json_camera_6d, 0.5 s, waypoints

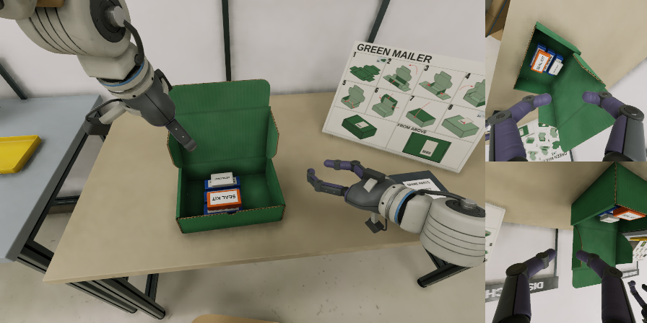R 171 16 492, -46 -32 83, -86 38 -34, 31, tips 0 -25 146, 0 23 146. L -119 -53 423, 12 33 94, -67 -67 32, 44, tips 0 32 131, 0 -29 130. Base. Head 7 48. Camera 1344, 0 -67 -74
{"right": {"position": [0.171, 0.016, 0.492], "rotation": [0.203, 0.871, 0.447, -0.863, 0.375, -0.339], "gripper": 0.031, "thumb": [0.000, -0.025, 0.146], "index": [0.000, 0.023, 0.146]}, "left": {"position": [-0.119, -0.053, 0.423], "rotation": [-0.732, 0.667, -0.140, -0.671, -0.669, 0.320], "gripper": 0.044, "thumb": [0.000, 0.032, 0.131], "index": [0.000, -0.029, 0.130]}, "base": [0.000, 0.000, 0.000], "head": [0.114, 0.834]}

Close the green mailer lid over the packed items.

{"right": {"position": [0.110, 0.010, 0.487], "rotation": [0.203, 0.871, 0.446, -0.863, 0.375, -0.340], "gripper": 0.031, "thumb": [0.000, -0.025, 0.146], "index": [0.000, 0.023, 0.146]}, "left": {"position": [-0.121, -0.091, 0.418], "rotation": [-0.850, 0.523, -0.070, -0.514, -0.792, 0.329], "gripper": 0.044, "thumb": [0.000, 0.031, 0.130], "index": [0.000, -0.030, 0.131]}, "base": [0.000, 0.000, 0.000], "head": [0.114, 0.834]}
